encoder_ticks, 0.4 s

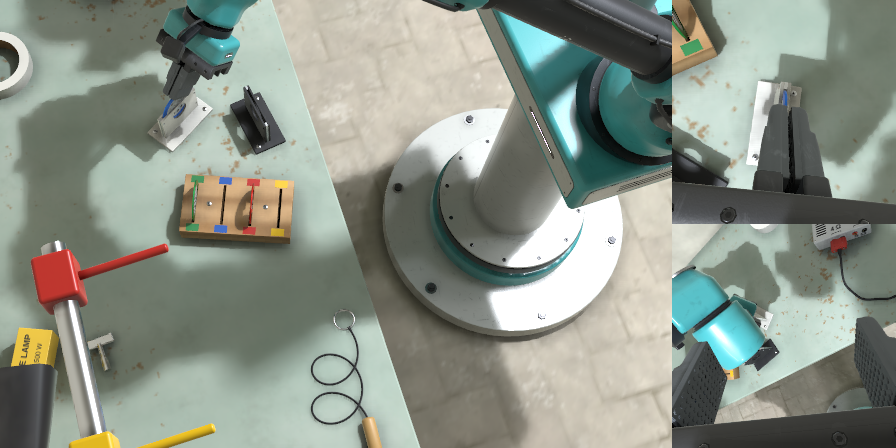R joints 1 -4 133 102 -12 92, 435 -273 346, 73 1 -68, -33 -87 -37, 94. L joints -31 63 85 100 -54 121, 637 -84 92, 57 35 -75, 54 -84 2, 1. Camera 688 604 1287, -15 -33 -93, -94 33 4
2063,1999,3562,3210,1911,3090,94,1692,2768,3018,3190,1436,3429,1

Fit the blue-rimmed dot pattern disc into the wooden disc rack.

2063,1999,3562,3210,1911,3090,94,1684,2720,3023,3231,1416,3384,0
